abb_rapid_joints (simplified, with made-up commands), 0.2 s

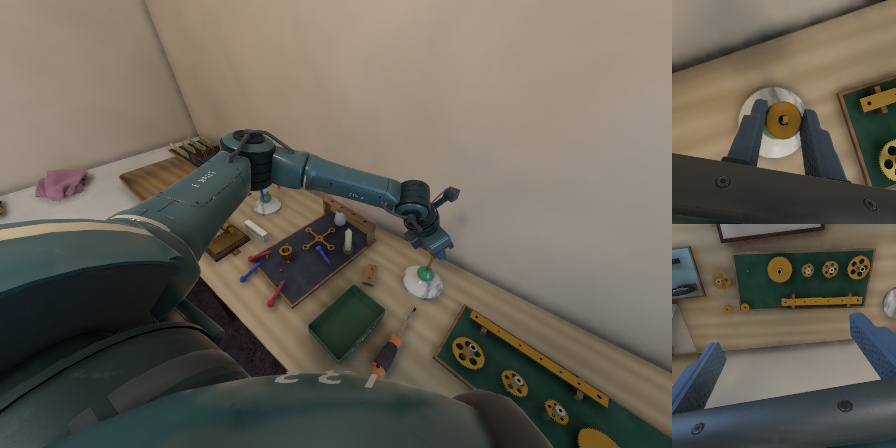R joints -12 129 36 103 -48 98 -147, 364 -314 458, 0 0 -100, 0 100 0, 110. L joints 86 30 -102 94 -113 48 34, 555 38 149, 42 -34 -84, -65 -76 -1, 30. Torso joints 442. Base. Head 32 42. Camera 100 45 577, 63 40 -67, 54 -84 0
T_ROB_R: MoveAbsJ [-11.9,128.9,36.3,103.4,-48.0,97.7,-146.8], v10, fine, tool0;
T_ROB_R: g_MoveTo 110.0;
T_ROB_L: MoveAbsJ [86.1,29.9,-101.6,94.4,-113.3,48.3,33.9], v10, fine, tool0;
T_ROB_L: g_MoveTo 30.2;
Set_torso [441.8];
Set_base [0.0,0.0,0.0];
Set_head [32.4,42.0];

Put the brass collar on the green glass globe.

T_ROB_L: MoveAbsJ [83.4,29.3,-102.3,92.9,-116.0,46.4,34.5], v150, fine, tool0;
T_ROB_L: g_MoveTo 0.0;
Set_base [0.2,0.0,0.0];
